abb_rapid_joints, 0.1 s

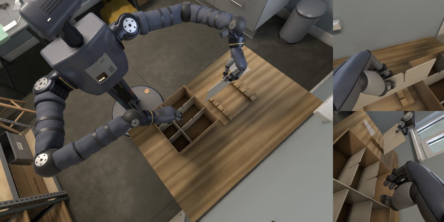R joints 99 26 -101 108 66 -35 15, 513 75 197, 34 13 -93, 20 96 20, 19, tips 15 30 125, 21 64 125, 4 63 125, -12 64 122, -27 66 109. L joints 42 70 -25 86 106 -66 6, 559 387 228, -3 -57 -82, -99 14 -6, 0, tips 15 -37 125, 21 -51 126, 4 -51 125, -13 -50 122, -28 -49 109. Torso joints 594. Base. Camera 716 -26 924, -34 14 -93, 69 71 -14
T_ROB_R: MoveAbsJ [98.9,26.3,-100.7,108.5,66.1,-35.1,15.4], vmax, fine, tool0;
T_ROB_R: g_MoveTo 18.7;
T_ROB_R: Set_thumb [15.0,29.8,124.8];
T_ROB_R: Set_index [21.0,63.6,125.4];
T_ROB_R: Set_middle [3.8,63.5,125.4];
T_ROB_R: Set_ring [-12.5,64.0,121.5];
T_ROB_R: Set_little [-27.1,65.7,108.8];
T_ROB_L: MoveAbsJ [42.1,69.9,-24.9,86.1,105.8,-66.0,5.7], vmax, fine, tool0;
T_ROB_L: g_MoveTo 0.0;
T_ROB_L: Set_thumb [15.2,-36.8,124.9];
T_ROB_L: Set_index [21.3,-50.8,125.7];
T_ROB_L: Set_middle [4.4,-51.5,125.0];
T_ROB_L: Set_ring [-13.1,-49.5,121.7];
T_ROB_L: Set_little [-27.8,-48.7,109.1];
Set_torso [593.9];
Set_base [0.0,0.0,0.0];

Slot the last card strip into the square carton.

T_ROB_R: MoveAbsJ [96.2,30.2,-97.2,107.8,68.9,-31.5,22.4], vmax, fine, tool0;
T_ROB_R: g_MoveTo 19.0;
T_ROB_R: Set_thumb [15.0,29.2,124.8];
T_ROB_R: Set_index [21.2,64.5,125.7];
T_ROB_R: Set_middle [3.8,63.6,125.4];
T_ROB_R: Set_little [-27.3,65.1,109.1];
T_ROB_L: MoveAbsJ [42.6,67.6,-24.1,85.8,111.1,-65.5,9.1], vmax, fine, tool0;
T_ROB_L: Set_thumb [15.2,-46.8,121.9];
T_ROB_L: Set_index [21.0,-48.0,124.8];
T_ROB_L: Set_middle [4.4,-50.9,124.8];
T_ROB_L: Set_ring [-12.5,-48.9,121.3];
T_ROB_L: Set_little [-27.7,-48.5,109.0];
Set_base [0.2,0.0,0.0];
